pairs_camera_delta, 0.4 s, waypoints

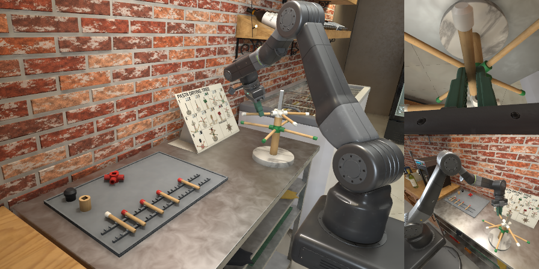R 252 -94 1272, 36 84 41, -22 -35 91, 11. Base. Camera 577, 5 -94 -35

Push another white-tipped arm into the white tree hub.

position x=+7 y=-4 z=+5 rotation rx=+0.0 ry=-1.1 rz=-0.9 grip=-11 | base forward=+0 left=+0 turn_left=+0.0
